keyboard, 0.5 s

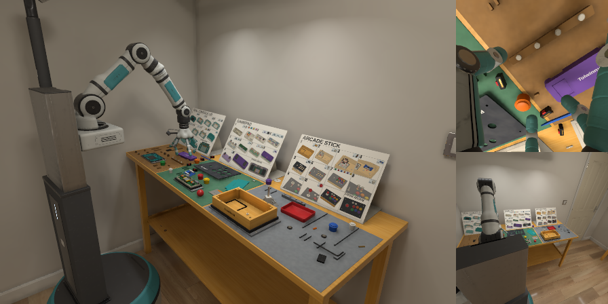R -264 536 1631, 1 100 -1, 75 0 66, 92, tips 0 -59 147, 113 -37 129, 29 40 147, -32 43 147, -113 -36 129. Base. Camera 1465, 0 31 95, 100 -1 0

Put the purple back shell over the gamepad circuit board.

> a10 f3 w94 q2 x14 thumb 0 7 0 middle -1 -1 0 ring 1 -2 0
